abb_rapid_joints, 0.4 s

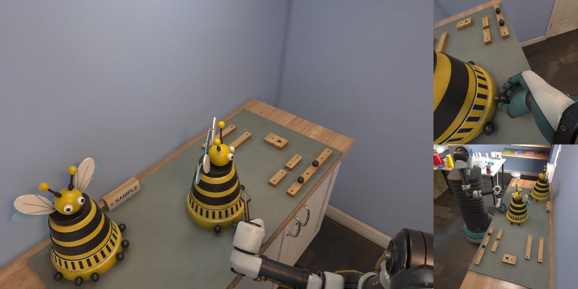R joints -3 18 101 -22 -91 158, 389 -462 37, 66 -31 -69, -67 -65 -35, 19, tips 15 30 124, 24 63 125, 6 64 125, -10 42 56, -22 42 51. Torso joints 441. Base. Camera 221 181 928, 28 -72 -63, -94 -35 -1
MoveAbsJ [-2.9,17.8,101.1,-22.3,-90.9,157.7], vmax, fine, tool0;
g_MoveTo 18.5;
Set_thumb [14.8,29.7,124.4];
Set_index [24.4,62.9,125.5];
Set_middle [6.0,63.6,124.9];
Set_ring [-10.0,42.2,56.1];
Set_little [-22.0,42.2,50.6];
Set_torso [441.3];
Set_base [0.0,0.0,0.0];

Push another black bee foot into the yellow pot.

MoveAbsJ [-1.8,18.3,99.7,-21.8,-90.6,157.6], vmax, fine, tool0;
g_MoveTo 3.9;
Set_thumb [15.8,40.8,121.4];
Set_index [23.1,56.2,123.5];
Set_middle [6.0,59.0,123.1];
Set_ring [-10.0,42.8,56.0];
Set_little [-21.7,42.2,50.5];
